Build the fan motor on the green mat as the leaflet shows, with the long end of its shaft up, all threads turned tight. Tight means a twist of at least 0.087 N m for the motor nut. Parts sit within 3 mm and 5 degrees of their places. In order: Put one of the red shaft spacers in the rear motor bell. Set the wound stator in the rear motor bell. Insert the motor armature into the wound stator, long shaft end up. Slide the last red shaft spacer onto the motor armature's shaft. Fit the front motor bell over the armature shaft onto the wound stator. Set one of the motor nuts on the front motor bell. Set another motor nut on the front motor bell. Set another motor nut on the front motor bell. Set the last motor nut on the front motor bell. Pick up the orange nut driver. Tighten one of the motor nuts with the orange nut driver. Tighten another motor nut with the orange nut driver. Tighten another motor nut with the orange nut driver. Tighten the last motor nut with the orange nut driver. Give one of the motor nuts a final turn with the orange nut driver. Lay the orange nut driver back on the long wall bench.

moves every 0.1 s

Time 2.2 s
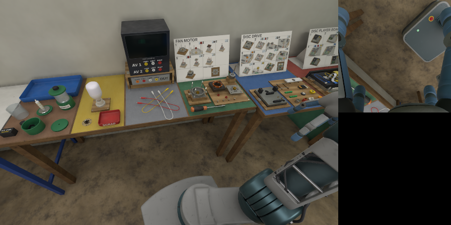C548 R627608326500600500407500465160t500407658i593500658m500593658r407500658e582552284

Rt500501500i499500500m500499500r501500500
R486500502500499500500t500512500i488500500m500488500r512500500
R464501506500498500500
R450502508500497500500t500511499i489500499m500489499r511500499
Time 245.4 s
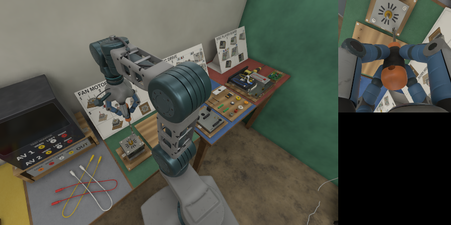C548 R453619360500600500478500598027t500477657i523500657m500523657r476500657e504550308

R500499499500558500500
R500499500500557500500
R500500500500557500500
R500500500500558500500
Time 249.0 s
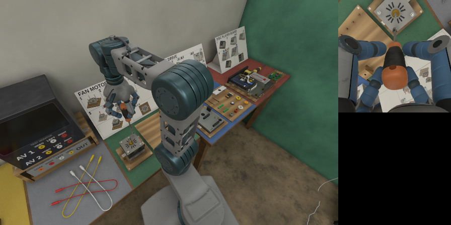C548 R453619360500600500426500567041t500470657i530500657m500530658r470500657e506550311

R500500500499443500500
R500500500499442500500
R500500500500442500500
R500500500500443500500
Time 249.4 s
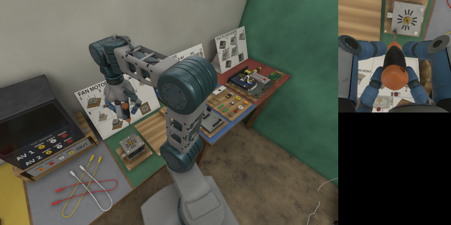C548 R453619360500600500401500488041t500470657i530500657m500530658r470500657e509550314

R500499500500443500500
R500500500500443500500
R500500500500443501500t500503500i497500500m500497500r503500500
R500500500500442500500t500502499i496500499m500495498r504500499
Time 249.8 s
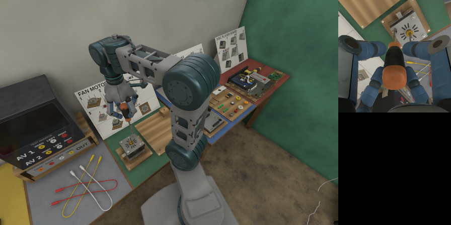C548 R453619360500600500443500418040t500470657i530500657m500530658r470500657e511550317

R500500500500445500500t500503500i497500500m500496500r503500500
R500500500500464500500t500504500i496500500m500495500r504500500
R500500500500485500500t500503501
Rt500504500i496500500m500496500r504500500
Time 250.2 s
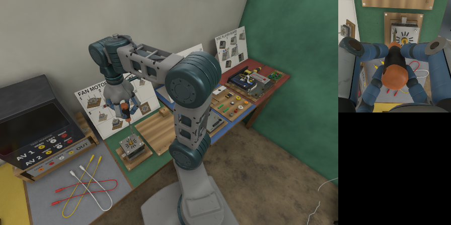C548 R453619360500600500494500400031t500475657i525500657m500524657r474500657e512550319

Rt500504500i496500500m500495500r504500500
Rt500505500i501500500m500495500r499500500
Rt500501500i499500500m500499500r501500500
R500500500500503500500t500503498i493500497m500493497r507500497
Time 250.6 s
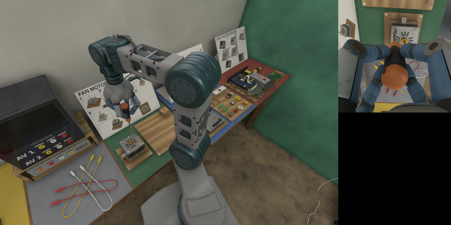C548 R453619360500600500494500400027t500477658i525500658m500523658r475500658e512550319

R500500500500521500500t500507496i487500494m500488493r514500494
R500500500500543500500t500509496i484500493m500484492r516500493
R500500500500555500500t500509496
R500499500500558500500
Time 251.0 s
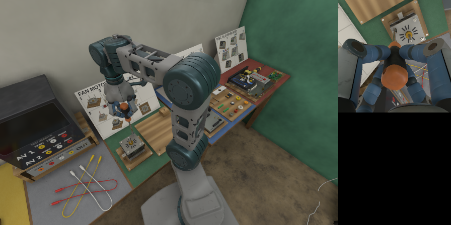C548 R453619360500600500436500423024t500478657i523500657m500522657r477500657e511550317

R500499500500558500500
R500499500500558500500
R500499500500557500500
R500499500500557500500
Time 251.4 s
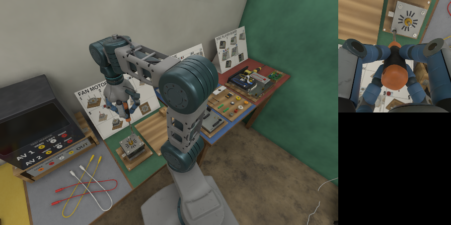C548 R453619360500600500400500497024t500478657i523500657m500522657r477500657e509550314

R500499500500558500500
R500500500500558500500
R500500500500557500500
R500499500500557500500
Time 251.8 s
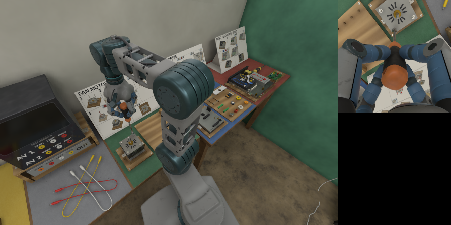C548 R453619360500600500432500573024t500478657i523500657m500522657r477500657e506550311

R500499499500558500500
R500499499500558500500
R501499500500557500500
R501500500500557500500
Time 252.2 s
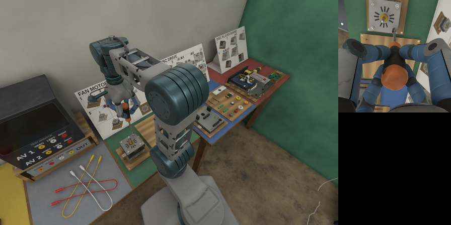C548 R453619360500600500510500599024t500478657i523500657m500522657r477500657e503550307

R500500500500558500500
R500499500500558500500
R500499500500557500500
R500500500500557500500
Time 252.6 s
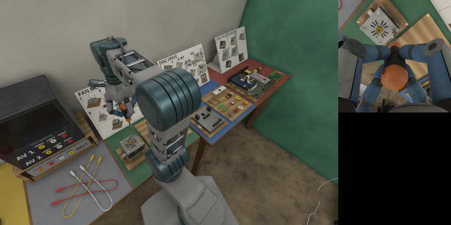C548 R453619360500600500582500557024t500478657i523500657m500522657r477500657e498550304

R500500499500557500500
R500499500500558500500
R500499500500558500500
R500499500500557499500
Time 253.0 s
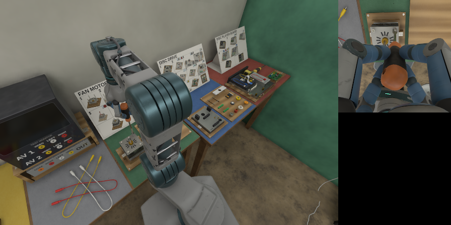C548 R453619360500600500597500476024t500478657i523500657m500522657r477500657e494550300

R500499500500557499500
R500500500500555500500t500506497i488500495m500488494r512500495
R500500500501537500500t500502499i496500498m500495498r505500498
R500499500501515500500t500499500i501500500m500501500r499500500
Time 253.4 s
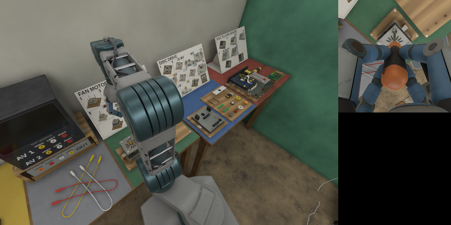C548 R453619360500600500563500423025t500478657i524500657m500522657r476500657e490550298

R500499500500503500500t500497500i503500500m500503500r497500500
Rt500495500i505500500m500505500r495500500
Rt500493500i507500500m500508500r494500500
Ri504500500m500506500r496500500
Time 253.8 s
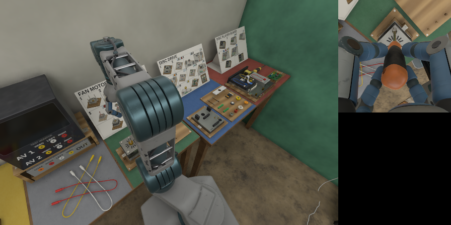C548 R453619360500600500563500422038t500471657i529500657m500528657r471500657e490550298

R500500500500497500500
R500500500500479500500
R500500500500457500500
R500500500500446500500
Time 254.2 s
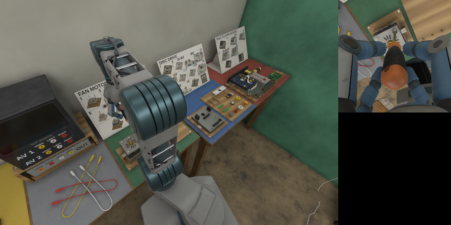C548 R453619360500600500589500454042t500469657i530500657m500530657r470500657e491550299

R501500500500444500500
R501500500500443500500
R500500500500443500500
R500500500500443500500e512500510
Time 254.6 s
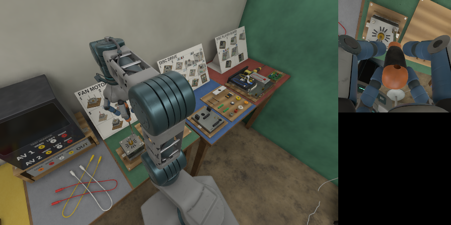C548 R453619360500600500594500535042t500469657i530500657m500530657r470500657e495550301

R500500500499443500500
R501500500499444500500
R500500500500444500500
R500500500500443500500
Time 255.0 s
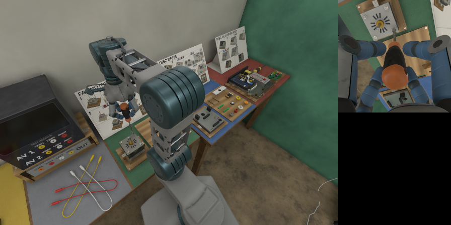C548 R453619360500600501536499593042t500469657i530500657m500530657r470500657e500550305

R500500500499443500500
R500500501499444500500
R500500500500444500500
R500500500500443501500
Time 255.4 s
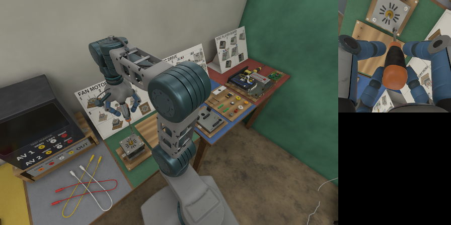C548 R453619360500600500455500589042t500469657i530500657m500530657r470500657e504550309

R500500500500443500500
R500500501500444500500
R500500500499444500500
R500500500499444500500
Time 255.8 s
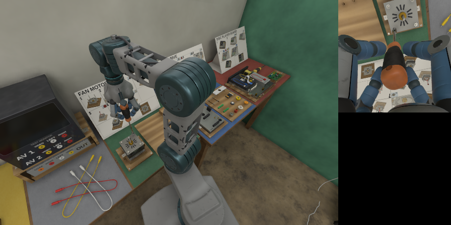C548 R453619360500600500403500526042t500469657i530500657m500530657r470500657e507550313

R501500500500444500500
R500500500500443500500
R500500500500443500500
R500500500500444500500
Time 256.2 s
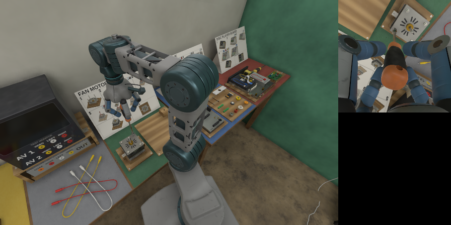C548 R453619360500600500416500445042t500469657i530500657m500530657r470500657e510550316

R500500500500444500500t500504500i497500500m500497500r503500500
R500499500500443500500t500502500i496500499m500496499r504500499
R500500500500446501500t500502500i497500500m500497500r503500500
R500500500500464501500t500504500i496500500m500495500r504500500
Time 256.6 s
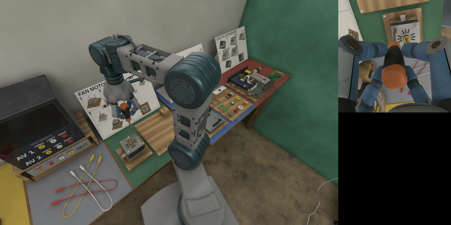C548 R453619360500600500480500402036t500472657i527500657m500527657r473500657e512550318

R500500500500485500500i497500501r504500501
R500500500i496500500m500496500r504500500
Rt500499500i496500500m500500501r505500500
Rt500502499i496500498m500495498r504500498
Rt500506497i491500495m500489495r510500495
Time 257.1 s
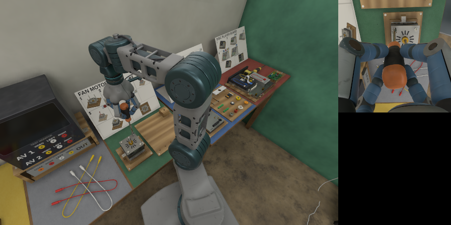C548 R453619360500600500486500401032t500474657i525500658m500525658r476500658e512550319

Rt500510496i485500493m500484492r515500492
hold
Rm500486494
R500499500500503500500r514500494
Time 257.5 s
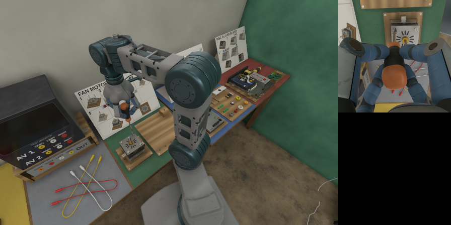C548 R453619360500600500485500401028t500476656i523500657m500523657r477500657e512550319

R500499500500521500500
R500499500500542500500
R500499500500553500500
R500499500500556500500
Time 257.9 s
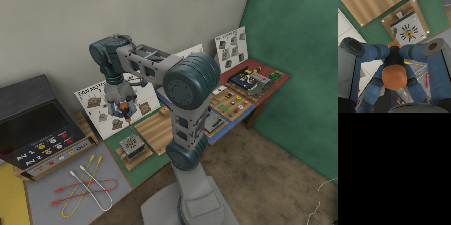C548 R453619360500600500431500427028t500476656i523500657m500523657r477500657e511550317

R500499500500556500500
R500499500500556500500
R500499500500556500500
R500499499500556499500
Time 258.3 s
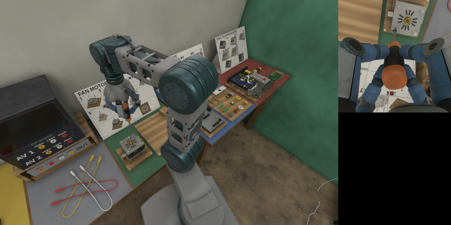C548 R453619360500600500400500502028t500476656i523500657m500523657r477500657e509550314

R500499499500556499500
R500499500500556500500
R501499500500556500500
R501499500500555500500
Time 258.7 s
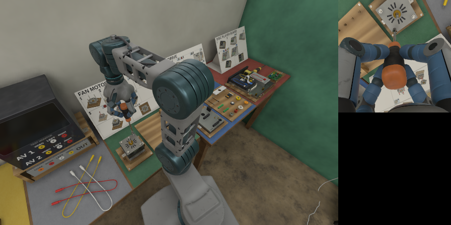C548 R453619360500600500434500575028t500476656i523500657m500523657r477500657e506550311

R500500500500555500500
R500500500500556500500
R500499500500556500500
R500499500500556500500
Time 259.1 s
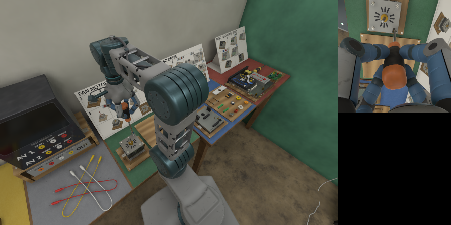C548 R453619360500600500510500599028t500476656i523500657m500523657r477500657e502550307

R500499500500556500500
R500499500500556500500
R500499499500556500500
R500499499500556500500
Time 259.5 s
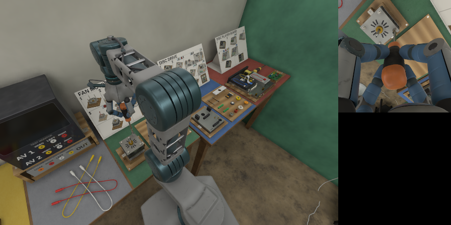C548 R453619360500600500580500560028t500476656i523500657m500523657r477500657e498550304

R500499500500556500500
R500499500500556499500
R500499500500557499500
R500499500501557500500
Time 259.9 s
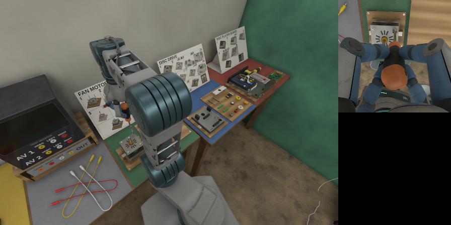C548 R453619360500600500598500482028t500476656i522500656m500523657r478500656e494550301

R500500500501557500500
R500500500500554500500i488500495r511500495
R500500500500536500500
R501500500500515500500
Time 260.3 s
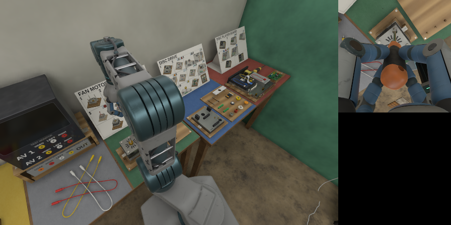C548 R453619360500600500570500429027t500476656i522500656m500522657r478500657e491550298

hold
R500500500
R500500500500500500500
R500500500500489500500
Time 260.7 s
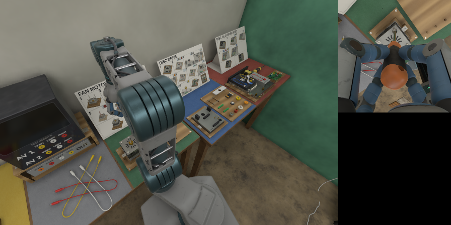C548 R453619360500600500572500430027t500476656i522500656m500522657r478500657e491550298

R500500500500478500500
R500500500500482500500
R500500500500493500500
R500499500
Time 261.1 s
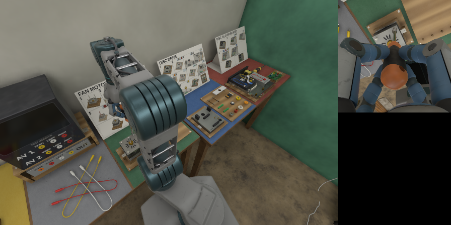C548 R453619360500600500584500446027t500476656i522500656m500522657r478500657e491550299

hold
Rt500510495i486500493m500484492r514500493
R500495500t500517491i476500486m500474485r524500486
R500490500t500521488i470500481m500468480r530500481
R500491500
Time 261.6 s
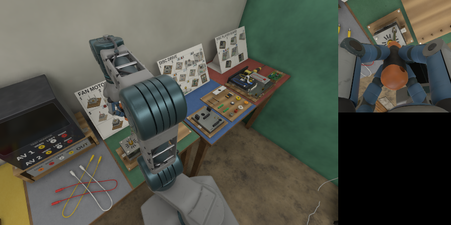C548 R453617360500600500584500446026t500477656i521500656m500522657r479500656e492550299

R501495499500498500500
R503498497500480500500
R505498494500459500500m500468480
R506499493500449500500e516501501
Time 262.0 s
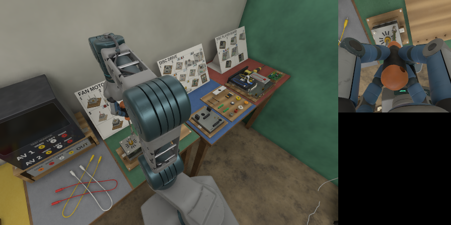C548 R454616358500600500596500473025t500477655i521500656m500522657r479500656e494550298

R507499493500447500500e518501502
R507500493500446500500
R507499492499446500500
R506499492499446500500
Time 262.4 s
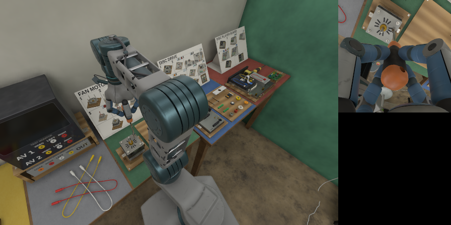C548 R457616355500600500587500550025t500477655i521500656m500522657r479500656e501550298

R506500493500446500500
R507500493500447500500
R507499492500447500500
R506499493499446500500
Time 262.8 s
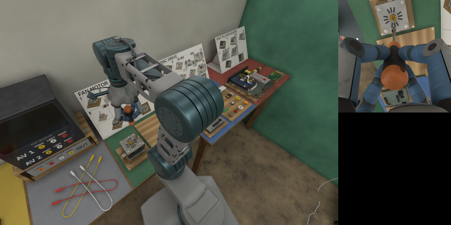C548 R459616352500600501525500597025t500477655i521500656m500522657r479500656e509551299

R506499493499446500500
R506499493500447500500
R507499492500447500500
R507499492500446500500
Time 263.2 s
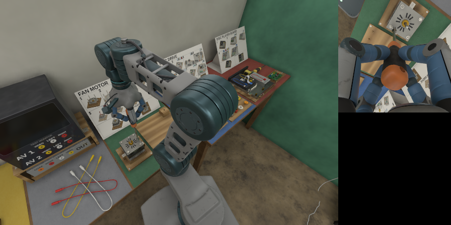C548 R462615349500600500449500586025t500477655i521500656m500522657r479500656e516552300

R506500493500449500500
R504501496500467500500
R501502498499487499500
hold
